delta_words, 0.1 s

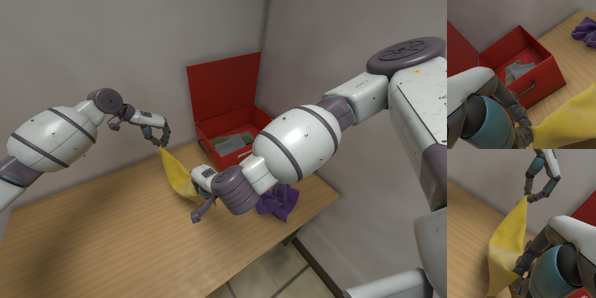R -71 535 319, -8 99 12, -52 -15 84, 0, tips 21 52 151, 31 69 154, 6 66 153. L -271 508 546, 1 100 1, -86 1 -50, 0, tips 23 -51 152, 31 -69 154, 6 -64 152. Base. Head -12 45. Camera 1546, 0 71 71, 100 0 0

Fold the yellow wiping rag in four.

R left 2 up 8 near 2 ccw 1t503522491i498483493m500495498 L left 1 up 19 near 3 tipaway 0t501477490i498517493m500504498 B500500500
